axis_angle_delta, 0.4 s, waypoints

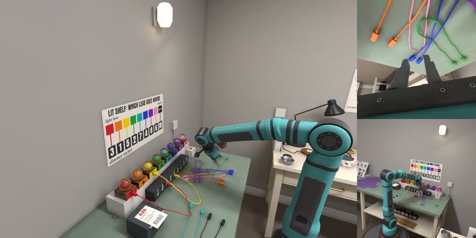R 502 -84 93, -18 -44 -88, 92 -39 1, 30. Camera 6 828 681, 64 -71 -29, -74 -67 1

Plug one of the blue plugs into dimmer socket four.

position: -3.3 -9.4 -1.8; rotation: -0.01 0.02 -1.00 31.2
